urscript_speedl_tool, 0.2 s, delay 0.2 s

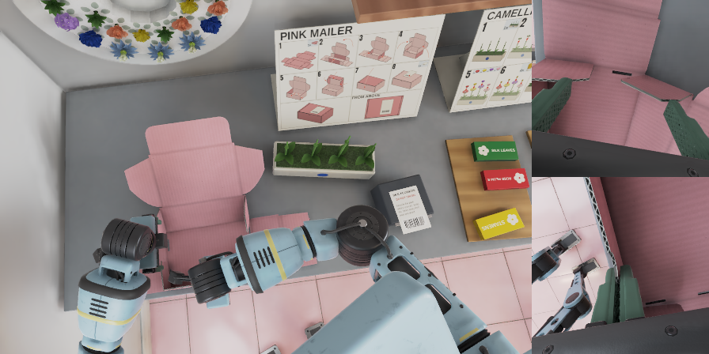R -108 952 -1, -1 100 0, -14 0 99, 3. L -263 914 84, -1 100 4, -11 -4 99, 100. Base. Camera 1015, 0 96 27, 100 0 0

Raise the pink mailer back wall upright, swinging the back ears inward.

speedl(in_tool([0.000, 0.000, 0.000, 0.00, 0.00, 0.00]), a=5) # right
rq_move(255) # right
speedl(in_tool([-0.004, 0.090, -0.007, 0.00, -0.04, -0.18]), a=5) # left
rq_move(25) # left
set_base([0.000, 0.000, 0.00])
